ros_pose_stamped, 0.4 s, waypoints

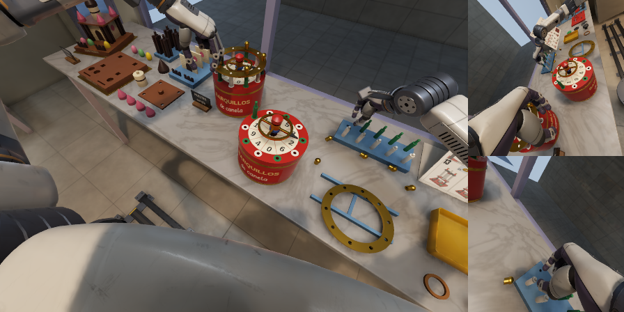R 645 -260 107, 7 1 -100, 99 9 7, 9, tips 15 30 124, 15 64 125, 6 43 74, -10 40 66, -22 39 59. L 546 217 275, 0 1 -100, -26 96 1, 33, tips 15 -22 125, 24 -71 126, 6 -71 125, -10 -40 66, -21 -39 60. Camera 118 18 550, 53 14 -84, 26 -97 0
right_pose: {position: {x: 0.6447, y: -0.2600, z: 0.1069}, orientation: {x: 0.673, y: 0.739, z: 0.025, w: 0.022}}
right_gripper: {position: 0.0086}
right_thumb: {thumb_x: 0.0149, thumb_y: 0.0299, thumb_z: 0.1243}
right_index: {index_x: 0.0154, index_y: 0.0636, index_z: 0.1254}
right_middle: {middle_x: 0.0061, middle_y: 0.0435, middle_z: 0.0741}
right_ring: {ring_x: -0.0100, ring_y: 0.0402, ring_z: 0.0661}
right_little: {little_x: -0.0217, little_y: 0.0387, little_z: 0.0594}
left_pose: {position: {x: 0.5464, y: 0.2172, z: 0.2751}, orientation: {x: -0.133, y: 0.991, z: 0.003, w: 0.000}}
left_gripper: {position: 0.0334}
left_thumb: {thumb_x: 0.0150, thumb_y: -0.0225, thumb_z: 0.1246}
left_index: {index_x: 0.0235, index_y: -0.0712, index_z: 0.1257}
left_middle: {middle_x: 0.0063, middle_y: -0.0706, middle_z: 0.1255}
left_ring: {ring_x: -0.0096, ring_y: -0.0403, ring_z: 0.0658}
left_little: {little_x: -0.0214, little_y: -0.0386, little_z: 0.0597}

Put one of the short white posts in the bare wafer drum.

right_pose: {position: {x: 0.6455, y: -0.2604, z: 0.0661}, orientation: {x: 0.675, y: 0.737, z: 0.025, w: 0.023}}
right_gripper: {position: 0.0084}
right_thumb: {thumb_x: 0.0150, thumb_y: 0.0303, thumb_z: 0.1243}
right_index: {index_x: 0.0147, index_y: 0.0632, index_z: 0.1253}
right_middle: {middle_x: 0.0061, middle_y: 0.0433, middle_z: 0.0741}
right_ring: {ring_x: -0.0101, ring_y: 0.0401, ring_z: 0.0659}
right_little: {little_x: -0.0214, little_y: 0.0387, little_z: 0.0594}
left_pose: {position: {x: 0.5465, y: 0.2178, z: 0.2751}, orientation: {x: -0.133, y: 0.991, z: 0.003, w: 0.000}}
left_thumb: {thumb_x: 0.0148, thumb_y: -0.0226, thumb_z: 0.1246}
left_index: {index_x: 0.0235, index_y: -0.0711, index_z: 0.1257}
left_middle: {middle_x: 0.0064, middle_y: -0.0706, middle_z: 0.1255}
left_ring: {ring_x: -0.0096, ring_y: -0.0404, ring_z: 0.0657}
left_little: {little_x: -0.0210, little_y: -0.0391, little_z: 0.0593}
